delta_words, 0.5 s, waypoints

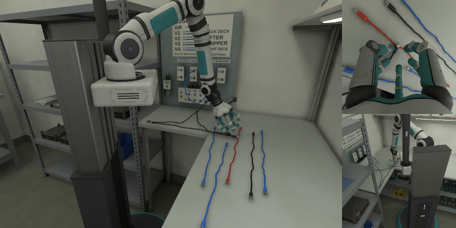R 324 458 934, 51 84 -18, -56 16 -81, 47, tips 0 -32 147, 30 -10 146, 19 26 146, -19 25 146, -30 -10 146. Base. Camera 530, -1 37 93, 100 2 0

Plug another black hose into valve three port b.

R right 17 down 34 near 7 ccw 1 tipleft 1 open 1t500500500i500500500m500500500r500500500l500500500
